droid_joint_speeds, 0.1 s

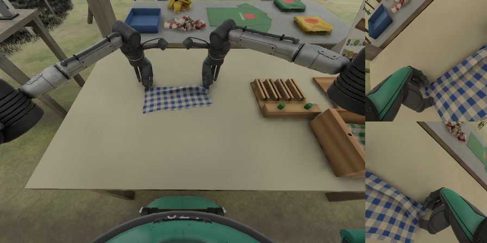R joints 90 27 -92 71 72 -71 48, 606 -103 36, -33 0 -94, 94 0 -33, 33, tips 15 23 124, 21 71 125, 4 71 125, -13 72 122, -27 74 109. L joints 76 31 -68 74 58 -81 40, 601 147 34, -34 0 -94, -94 0 34, 34, tips 14 -23 124, 21 -71 125, 4 -71 125, -13 -72 122, -28 -74 109. Torso joints 234. Base. Head 0 49. Camera 135 0 452, 55 0 -83, 0 -100 0

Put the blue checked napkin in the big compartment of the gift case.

[0.04, 0.22, -0.01, 0.29, -0.17, 0.11, 0.10, 0.58, 0.000, -0.019, 0.000, 0.000, 0.021, 0.000, 0.000, 0.017, 0.000, 0.000, 0.021, 0.001, -0.001, 0.021, 0.000, 0.13, 0.26, -0.21, 0.25, 0.04, 0.23, 0.13, 0.59, 0.001, 0.018, 0.000, 0.000, -0.016, 0.000, 0.000, -0.019, 0.000, 0.000, -0.018, 0.000, 0.000, -0.024, 0.000, -0.006, 0.000, 0.000, 0.00, 0.00, 0.00]
